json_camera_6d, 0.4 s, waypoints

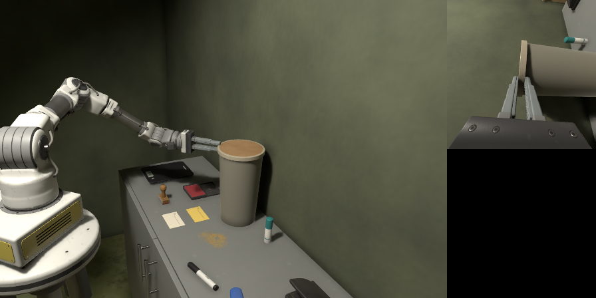R -23 -10 1320, 95 14 -27, -3 92 39, 13. Camera 783, 3 -92 -38
{"arm": {"position": [-0.023, -0.010, 1.320], "rotation": [-0.304, 0.362, -0.881, -0.029, 0.921, 0.388], "gripper": 0.013}}

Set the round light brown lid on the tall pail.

{"arm": {"position": [-0.022, -0.002, 1.323], "rotation": [-0.304, 0.363, -0.881, -0.027, 0.921, 0.388], "gripper": 0.000}}
